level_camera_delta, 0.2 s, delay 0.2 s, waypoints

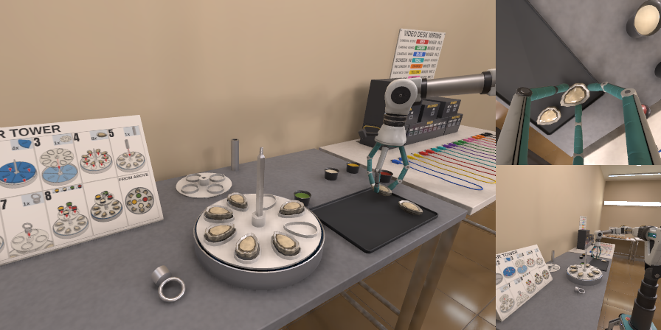R 430 390 776, 0 100 0, 65 0 76, 44, tips 0 -29 199, 24 14 199, -25 14 200. Base. Camera 1253, 1 38 92, 100 -1 0

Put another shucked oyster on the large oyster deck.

R462469489500507500485t500506499i492496498m508495498 B499500499
